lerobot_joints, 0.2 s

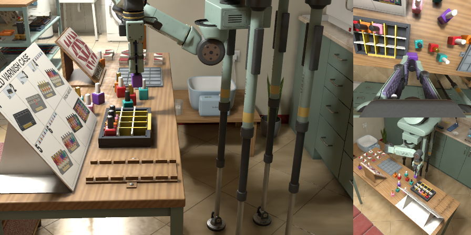R joints 15 116 -69 97 -59 105 -86, 563 289 167, -1 -1 -100, -5 -100 1, 15. Torso joints 573. Base. Camera 737 1594 562, -21 -89 -40, -97 23 1
{"j1.pos": 15.4, "j2.pos": 116.5, "j3.pos": -69.3, "j4.pos": 97.2, "j5.pos": -59.2, "j6.pos": 105.4, "j7.pos": -86.1, "grip.pos": 12, "t1.pos": 573.0, "forward.pos": 0.0, "left.pos": 0.0, "turn_left.pos": 0.0}

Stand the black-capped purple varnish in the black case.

{"j1.pos": 8.4, "j2.pos": 117.0, "j3.pos": -74.4, "j4.pos": 86.2, "j5.pos": -62.7, "j6.pos": 105.8, "j7.pos": -88.1, "grip.pos": 6, "t1.pos": 573.0, "forward.pos": 0.0, "left.pos": 0.0, "turn_left.pos": 0.0}
